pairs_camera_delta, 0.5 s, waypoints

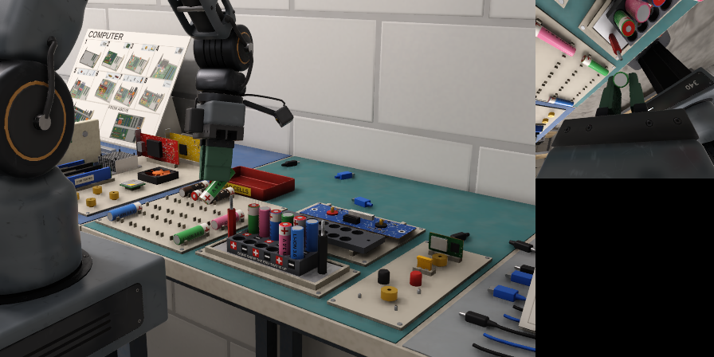R -80 -9 1025, -7 100 1, 35 4 -94, 16. Base. Camera 1213, -1 -96 -29

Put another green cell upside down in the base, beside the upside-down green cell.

position x=+53 y=+2 z=-55 rotation rx=+12.5 ry=+28.0 rz=-28.4 grip=-16 | base forward=+0 left=+0 turn_left=+0.0
